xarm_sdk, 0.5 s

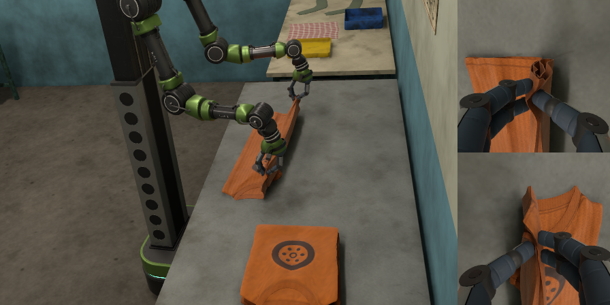R 509 -328 102, -29 0 -96, -96 -5 29, 2, tips 0 -7 145, 12 11 147, -12 12 147. L 522 284 103, -29 -1 -96, 95 -12 -29, 0, tips 0 6 144, 12 -8 146, -12 -9 146. Base. Camera 930 -1916 1202, -28 81 -52, 96 26 -12
right.set_servo_cartesian([509.4, -327.9, 102.0, 163.3, 0.7, -87.1])
right.set_gripper_position(11)
right.move_thumb(0.0, -7.1, 145.1)
right.move_index(11.5, 11.2, 146.5)
right.move_middle(-11.5, 12.3, 146.7)
left.set_servo_cartesian([521.9, 284.1, 102.9, -163.2, 2.2, 83.7])
left.set_gripper_position(0)
left.move_thumb(0.0, 6.0, 144.1)
left.move_index(11.5, -8.4, 146.2)
left.move_middle(-11.5, -9.3, 145.9)
base.move(0.0, 0.0, 0.0)

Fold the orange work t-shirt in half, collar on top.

right.set_servo_cartesian([543.8, -327.4, 60.9, 162.7, 0.8, -87.1])
right.set_gripper_position(0)
right.move_thumb(0.0, 17.6, 130.7)
right.move_index(11.5, -8.6, 137.7)
right.move_middle(-11.5, -7.7, 137.6)
left.set_servo_cartesian([557.5, 284.2, 61.4, -162.4, 2.3, 83.8])
left.move_thumb(0.0, -16.7, 130.8)
left.move_index(11.5, 11.1, 136.6)
left.move_middle(-11.5, 9.8, 136.5)
